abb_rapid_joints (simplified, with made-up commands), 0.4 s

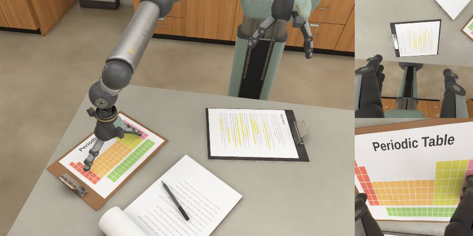R joints 93 30 -133 32 -63 33 -51, 682 -489 9, 6 -4 -100, -88 46 -7, 126, tips 0 -102 125, 23 102 129, 0 102 129, -23 102 129. L joints 140 2 -114 89 -71 51 -96, 485 -28 326, 0 0 -100, 0 -100 0, 126, tips 0 76 145, 23 -74 147, 0 -74 147, -23 -74 147. Torso joints 781. Camera 1222 -184 781, -68 -12 -73, -17 99 0
T_ROB_R: MoveAbsJ [92.7,29.8,-132.6,32.3,-63.5,32.7,-51.3], v10, fine, tool0;
T_ROB_R: g_MoveTo 126.1;
T_ROB_R: Set_thumb [0.0,-102.0,125.3];
T_ROB_R: Set_index [23.0,102.4,128.6];
T_ROB_R: Set_middle [0.0,102.4,128.6];
T_ROB_R: Set_ring [-23.0,102.5,128.5];
T_ROB_L: MoveAbsJ [140.3,2.5,-113.8,88.9,-70.5,50.5,-95.6], v10, fine, tool0;
T_ROB_L: g_MoveTo 126.1;
T_ROB_L: Set_thumb [0.0,75.7,144.9];
T_ROB_L: Set_index [23.0,-74.0,146.6];
T_ROB_L: Set_middle [0.0,-74.0,146.6];
T_ROB_L: Set_ring [-23.0,-74.0,146.6];
Set_torso [781.0];

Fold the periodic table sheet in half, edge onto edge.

T_ROB_R: MoveAbsJ [92.6,30.9,-131.2,34.1,-63.0,30.6,-50.8], v20, fine, tool0;
T_ROB_R: Set_thumb [0.0,-102.3,125.0];
T_ROB_R: Set_index [23.0,102.3,128.7];
T_ROB_R: Set_middle [0.0,102.3,128.7];
T_ROB_R: Set_ring [-23.0,102.3,128.7];
T_ROB_L: MoveAbsJ [140.3,2.4,-113.8,88.8,-70.5,50.5,-95.6], v10, fine, tool0;
